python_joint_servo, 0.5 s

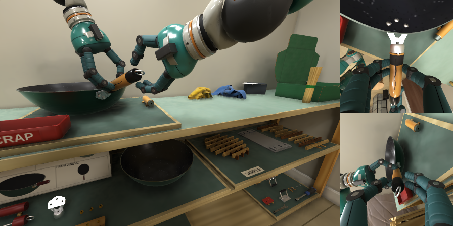R joints 141 27 -115 106 -34 -26 -38, 442 261 938, 19 93 -32, 7 -34 -94, 37, tips 0 -28 145, 12 26 146, -12 26 146. L joints 137 114 -111 117 -65 64 15, 444 356 909, 19 -34 -92, 97 -10 24, 21, tips 0 19 145, 12 -19 146, -12 -19 146. Torso joints 375. Base. Camera 177 43 942, 85 44 -30, 46 -89 0
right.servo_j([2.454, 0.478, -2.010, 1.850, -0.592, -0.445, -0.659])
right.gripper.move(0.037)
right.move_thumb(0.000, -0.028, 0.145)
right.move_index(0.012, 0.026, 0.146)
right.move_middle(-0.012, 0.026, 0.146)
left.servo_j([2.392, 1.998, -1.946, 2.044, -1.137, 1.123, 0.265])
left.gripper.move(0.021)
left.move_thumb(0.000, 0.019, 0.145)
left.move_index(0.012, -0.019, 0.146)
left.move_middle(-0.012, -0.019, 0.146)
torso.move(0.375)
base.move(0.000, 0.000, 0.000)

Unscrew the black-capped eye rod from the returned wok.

right.servo_j([2.244, 0.547, -1.776, 1.856, -0.192, -0.351, -0.156])
left.servo_j([2.392, 1.998, -1.946, 2.040, -1.136, 1.125, 0.260])
left.gripper.move(0.006)
left.move_thumb(0.000, -0.017, 0.124)
left.move_index(0.012, 0.011, 0.131)
left.move_middle(-0.012, 0.011, 0.131)
